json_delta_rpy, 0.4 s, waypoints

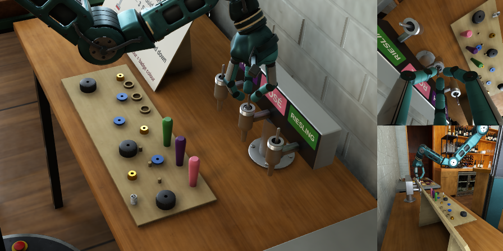R 551 219 214, 0 0 -100, -96 29 0, 16, tips 0 -17 152, 14 8 152, -14 8 152. Base. Camera 709 -799 1010, -20 72 -66, 95 30 4

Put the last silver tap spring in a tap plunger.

{"arm": {"position": {"x": -54.4, "y": -59.1, "z": 26.4}, "rotation": {"roll": -0.1, "pitch": 0.1, "yaw": 0.0}, "grip": 0.16, "thumb": {"thumb_x": 0.0, "thumb_y": -2.9, "thumb_z": 0.0}, "index": {"index_x": 3.4, "index_y": 2.3, "index_z": 0.1}, "middle": {"middle_x": -3.5, "middle_y": 2.3, "middle_z": 0.1}}, "base": {"forward": -0.2, "left": 0.0, "turn_left": 0.0}}
